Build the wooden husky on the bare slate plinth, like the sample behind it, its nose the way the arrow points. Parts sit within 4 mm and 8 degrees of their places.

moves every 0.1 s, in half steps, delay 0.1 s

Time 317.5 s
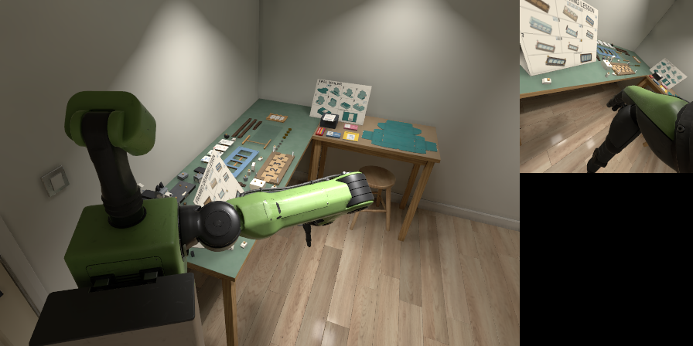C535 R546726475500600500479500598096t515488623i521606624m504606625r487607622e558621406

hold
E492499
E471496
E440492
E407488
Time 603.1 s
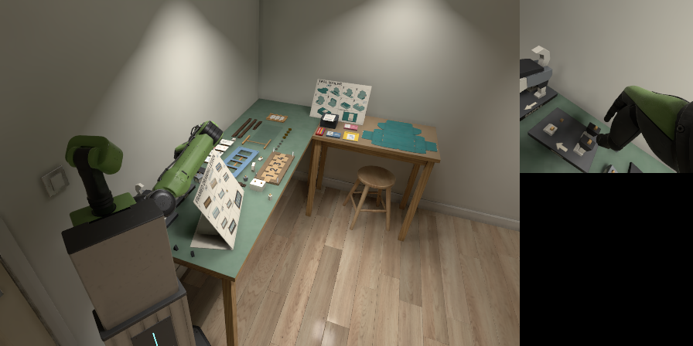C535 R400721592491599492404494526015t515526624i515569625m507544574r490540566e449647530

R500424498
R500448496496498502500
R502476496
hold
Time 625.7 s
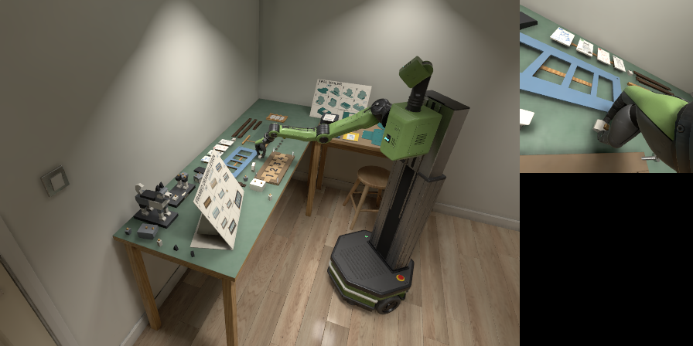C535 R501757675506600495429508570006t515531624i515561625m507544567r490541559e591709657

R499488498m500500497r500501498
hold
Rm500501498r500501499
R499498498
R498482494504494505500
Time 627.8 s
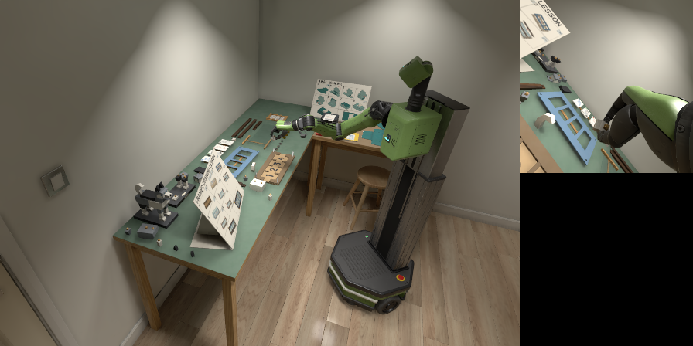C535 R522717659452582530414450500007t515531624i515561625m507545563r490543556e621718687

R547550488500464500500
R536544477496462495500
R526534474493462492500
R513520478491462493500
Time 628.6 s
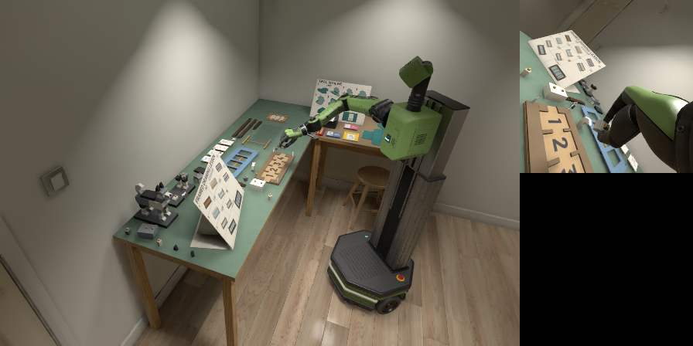C535 R532728653446584497423450460007t515531624i515561625m507545563r490543556e629680711

R490472491491464488500
R494470491492466486500
R500466494491466484500
R506464493493466481500
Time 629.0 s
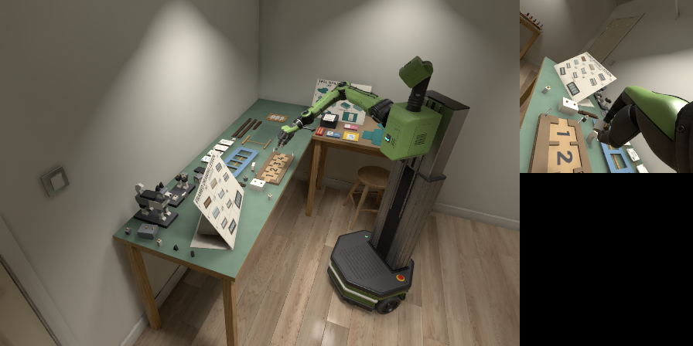C535 R530722650459588477433453442007t515531624i515561625m507545563r490543556e621659710

R511464496496468478500
R516462498497470477500
R519458499499470475500
R522456500500472472500
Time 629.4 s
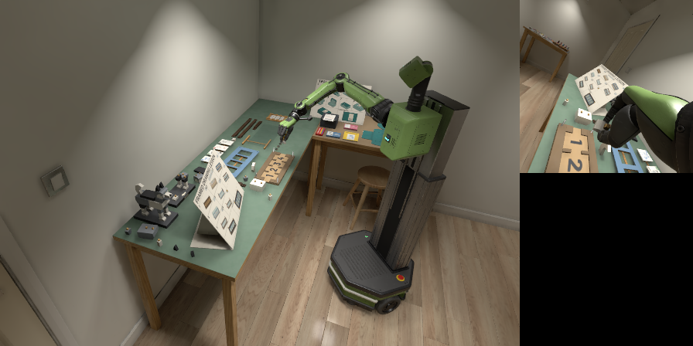C535 R533716649477592467440460431007t515531624i515561625m507545563r490543556e616649706

R523454499501474471500
R526452500503474471500
R529450501505474470500
R530446501505476470500
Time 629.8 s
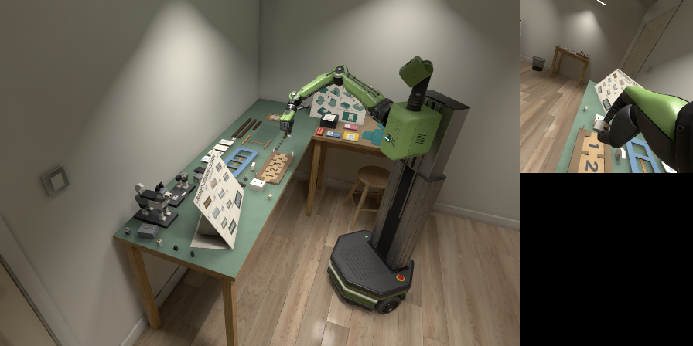C535 R539706649502594467448473419007t515531624i515561625m507545563r490543556e611637700

R530446501507480469500
R524456501507484475500
R518470501504490483500
R509486501501494491500t502511497r499501499
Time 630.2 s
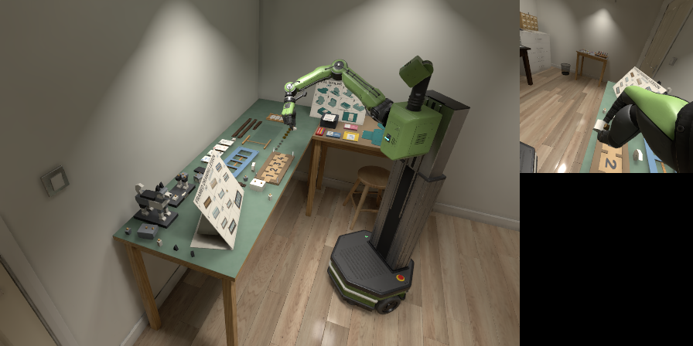C535 R545695650526593474456487411007t515531624i515561625m507545563r490543556e606628692

R503496501501498497500e499500496
hold
hold
hold
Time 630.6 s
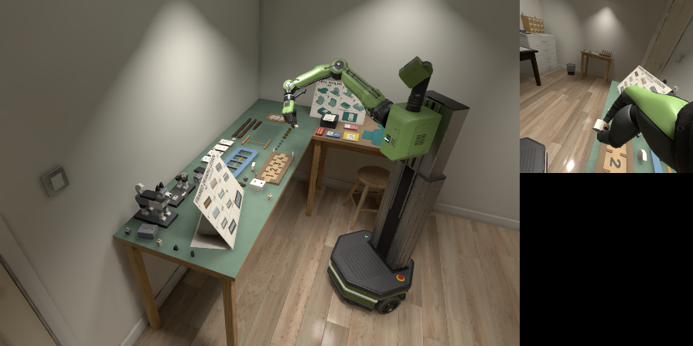C535 R546693650530592475458489410007t516531624i515561625m507545563r489543555e606627691

hold
B502500501
B506500504
B511500509
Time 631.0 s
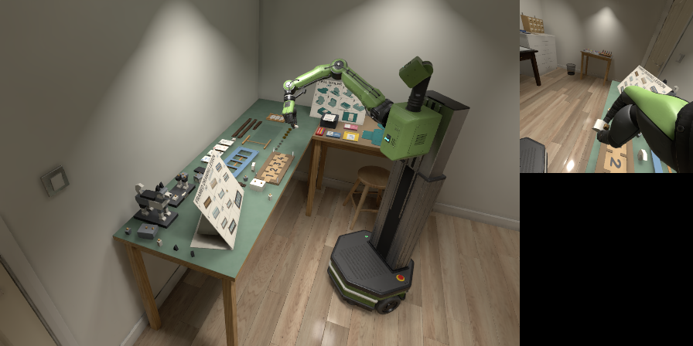C535 R546694650530592475458489410007t516531624i515561625m507545563r489543555e605627691

B518500512
B524500514
B530500516
R499500498 B535500520
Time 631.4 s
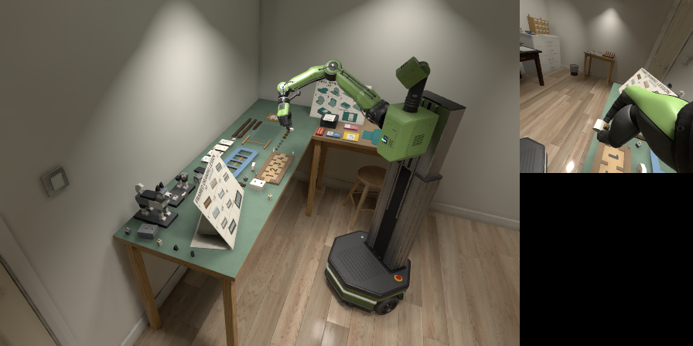C535 R535694637532592477464489407007t516531624i515561625m507545563r489543555e589627681

B541500525
R499500496 B545500530
B550500536
B554501542
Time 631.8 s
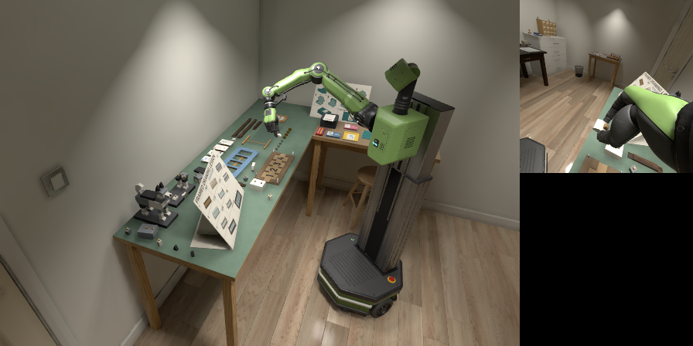C535 R519693619533592480472489405007t516531624i515561625m507545563r489543555e571627668

B559501547
B562501551
R499500496 B565502554
B568502559
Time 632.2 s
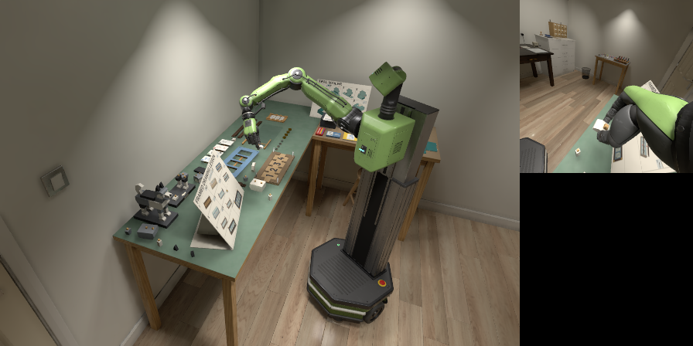C535 R495694586536592485485489402007t516531624i515561625m507545563r489543555e540627642

B571503560
B573503563
B573503565
B575504565
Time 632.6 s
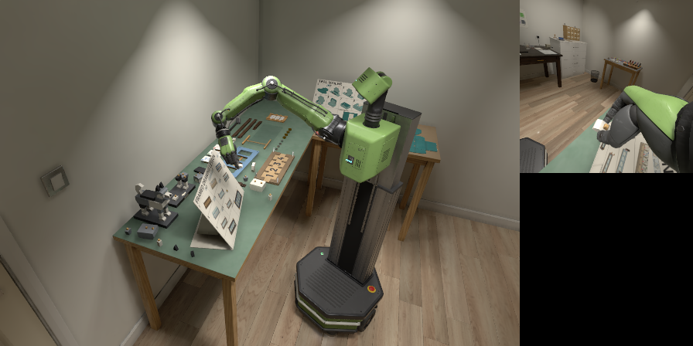C535 R472694540538592491503489401007t516531624i515561625m507545563r489543555e507627603

B576504567
R503500496t500512497i502489497 B575504565
B574504564
B574504564
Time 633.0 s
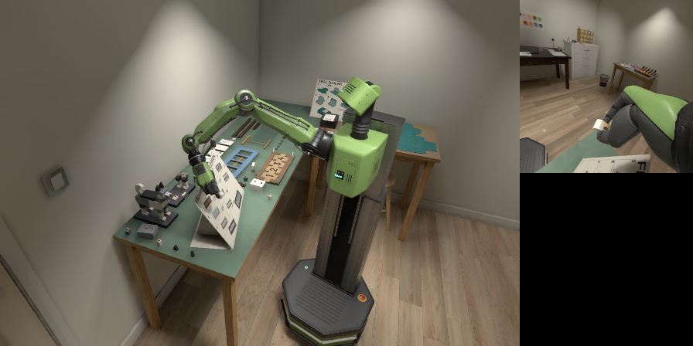C535 R457694480539592500524489404007t516531624i516561626m507545563r489543555e475627543

B572504562
B570504560
B567504558
B564504554
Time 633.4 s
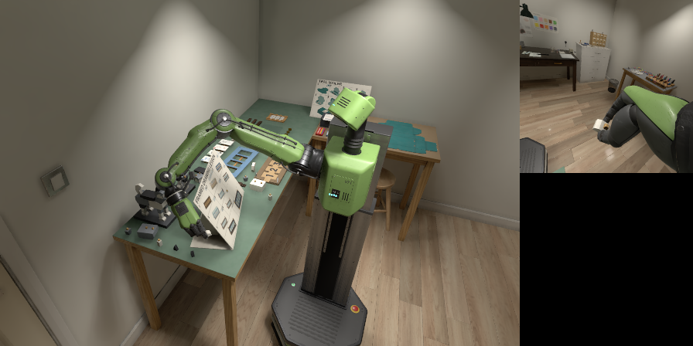C535 R454694434539592506539489409006t515532624i516562626m507545563r489543555e463627505

B561503551
B557503546
R501498503 B553503544
R500498503 B548502541
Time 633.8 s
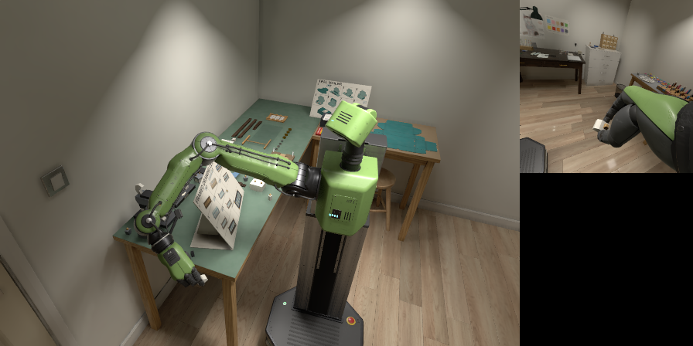C535 R459694389537592512553490416006t515532624i516562626m507545563r489543555e456627461

B543502535
B538502531
B533502527
B527501521
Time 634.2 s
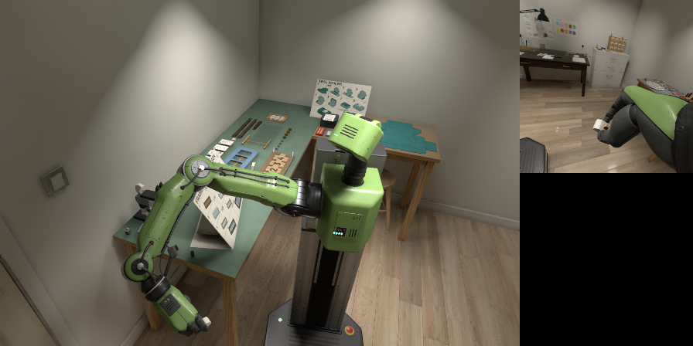C535 R466694357536592516562489423006t515532624i516562626m507545563r489543555e456627429

B520501515
R499498504 B514501511
B509501508
hold
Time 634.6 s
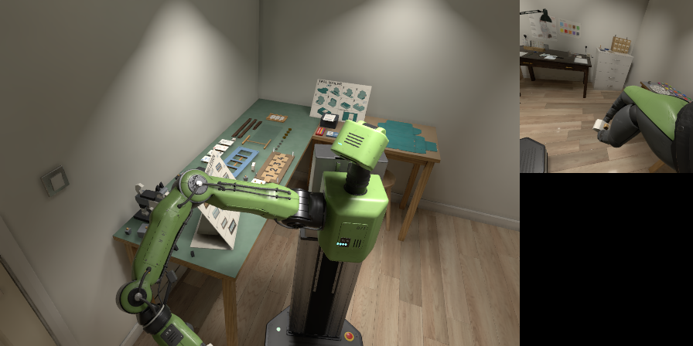C535 R471694343535592518566490426006t515532624i516562626m507545563r489543555e456627414

hold
hold
hold
hold
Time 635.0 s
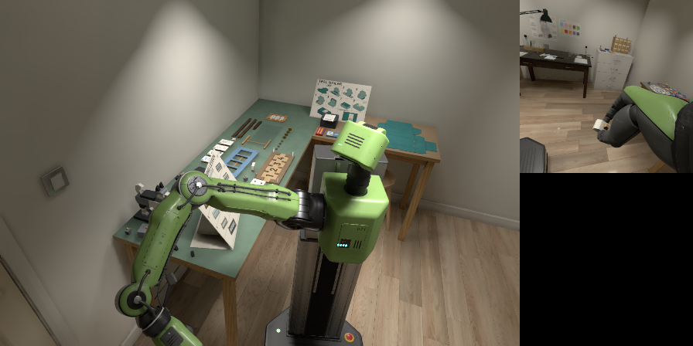C535 R471694342535592518566489426006t515532624i516562626m507545563r489543555e456627412

hold
hold
hold
Rt502511497 B500500500
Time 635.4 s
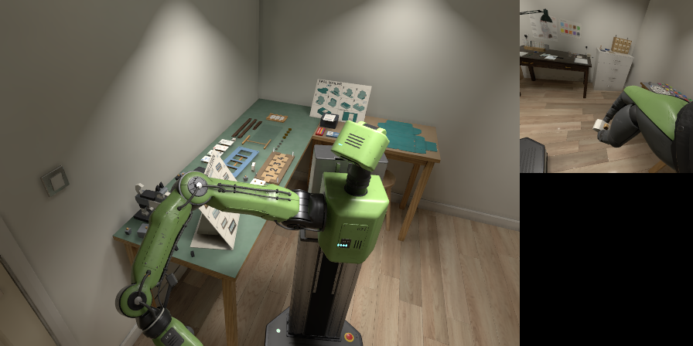C535 R471694341535592518567489426006t515532624i516562626m507545563r489543555e457627412

B502500496
B508500489
B516500477
B524499464
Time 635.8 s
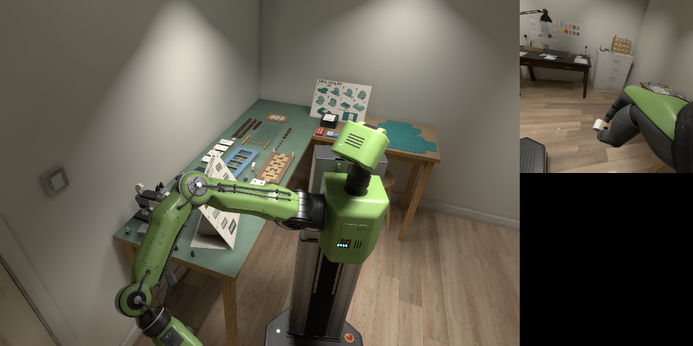C535 R471693341535592518566489426007t516532624i516562626m507545563r489543555e456627411

R497502497 B531498451
B537498441
B543497434
B548496427
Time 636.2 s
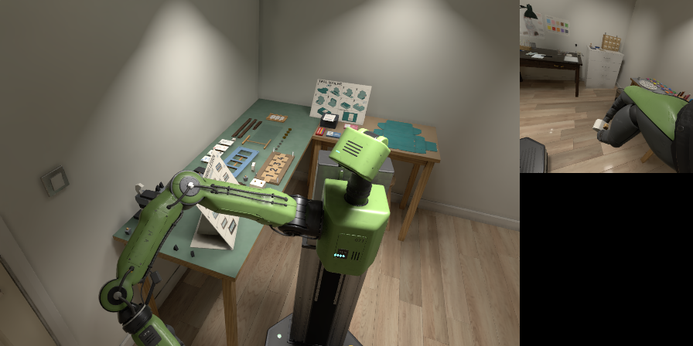C535 R457693341537592514558489419007t516532624i516562626m507545563r489543555e451627413

R498502499 B552495422
B556495419
R497500501 B558494418
B560494416
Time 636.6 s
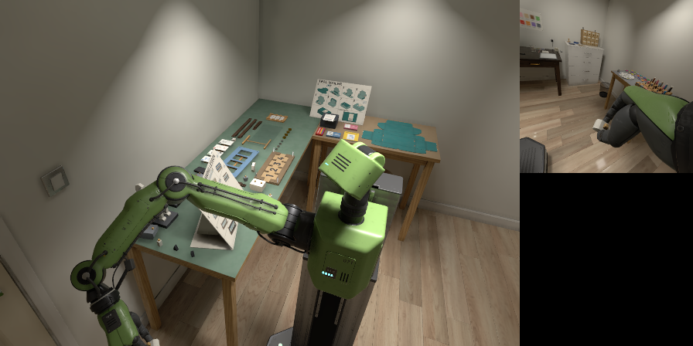C535 R430694348539592505536489407007t516532624i516562626m507545563r489543555e440627420

B560494416
B559494419
B558494421
B555495427
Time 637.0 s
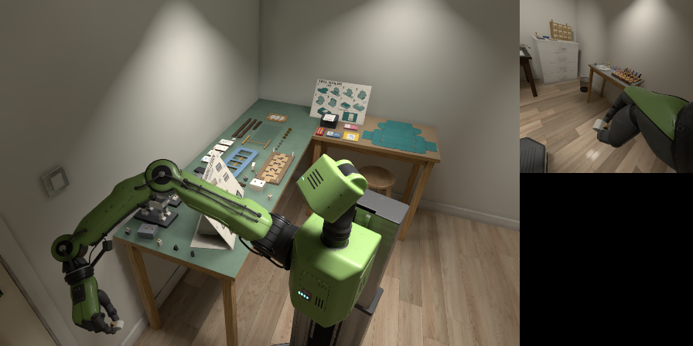C535 R407694360539592496515489402007t516532624i516562626m507545563r489543555e434627427

B552495433
B547496439
R502500500 B541496447
B535497455
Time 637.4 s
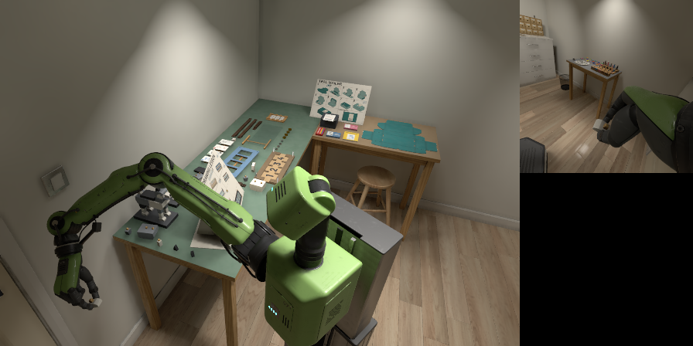C535 R385694378537592487492489401007t516532624i516562626m507545563r489543555e427627437

B529497464
B521498474
R502498498 B514498484
R504498497 B506498494
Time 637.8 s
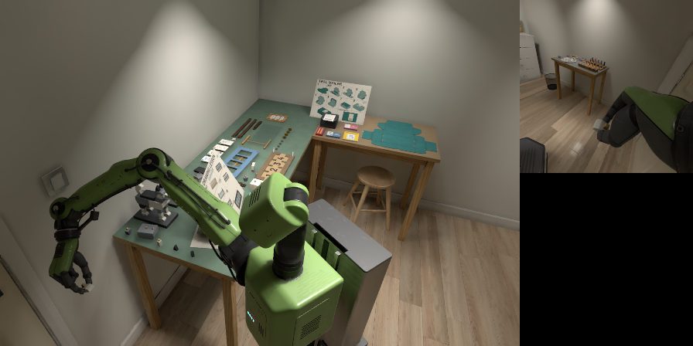C535 R377694387536592483482489402007t516532624i516562626m507545563r489543555e425627441

hold
hold
R502498500
hold
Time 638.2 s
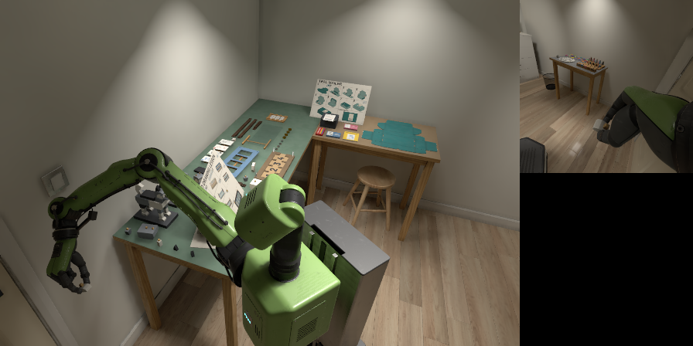C535 R377694386535592483481489402007t516532624i516562626m507545563r489543555e424627441

hold
hold
hold
hold
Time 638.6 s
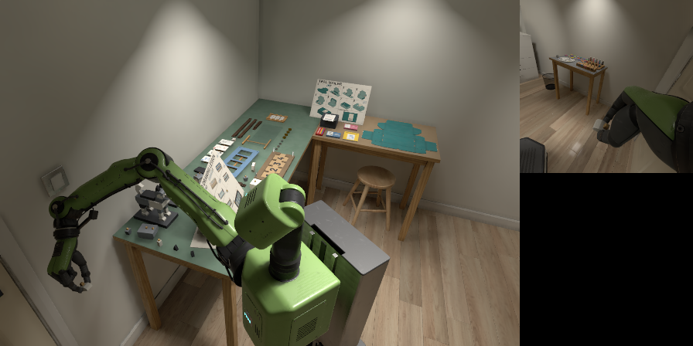C535 R377694387535592483481489402007t516532624i516562626m507545563r489543555e425627441

hold
B500500500
B502500496
B507500489
